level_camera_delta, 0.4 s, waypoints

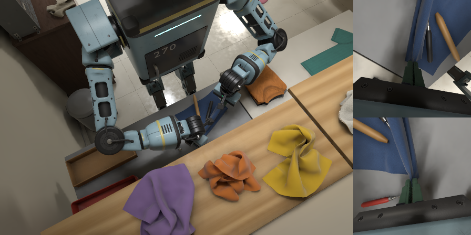R 24 990 274, 0 100 0, 77 0 -64, 5. L 171 954 451, 0 100 0, -78 0 63, 2. Base. Camera 1045, -5 93 37, 100 6 0

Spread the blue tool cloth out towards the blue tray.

R506501487498510498501 L525511470497511498501 B500500500
